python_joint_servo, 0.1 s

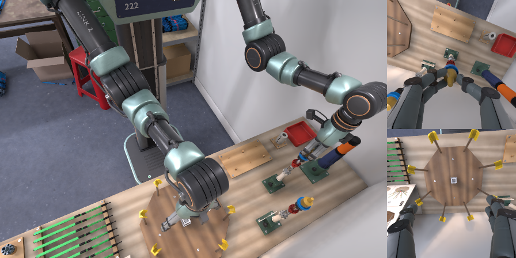R joints 41 -15 61 -11 -103 -83, 611 -110 1038, 0 0 -100, 0 100 0, 126, tips 0 -75 146, 12 74 147, -12 74 147. L joints 41 8 70 7 -111 -78, 607 305 1074, 0 0 -100, -27 96 0, 14, tips 0 16 146, 12 -16 147, -12 -14 146. Torso joints 897. Base. Camera 709 -212 1633, -47 32 -82, 44 89 9
right.servo_j([0.718, -0.257, 1.064, -0.198, -1.794, -1.443])
right.gripper.move(0.126)
right.move_thumb(0.000, -0.075, 0.146)
right.move_index(0.012, 0.074, 0.147)
right.move_middle(-0.012, 0.074, 0.147)
left.servo_j([0.708, 0.146, 1.229, 0.115, -1.937, -1.353])
left.gripper.move(0.014)
left.move_thumb(0.000, 0.016, 0.146)
left.move_index(0.012, -0.016, 0.147)
left.move_middle(-0.012, -0.014, 0.146)
torso.move(0.897)
base.move(0.000, 0.000, 0.000)

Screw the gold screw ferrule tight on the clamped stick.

right.servo_j([0.717, -0.257, 1.066, -0.198, -1.795, -1.443])
left.servo_j([0.710, 0.143, 1.232, 0.113, -1.942, -1.850])
left.gripper.move(0.000)
left.move_thumb(0.000, 0.001, 0.139)
left.move_index(0.012, -0.003, 0.142)
left.move_middle(-0.012, -0.005, 0.142)
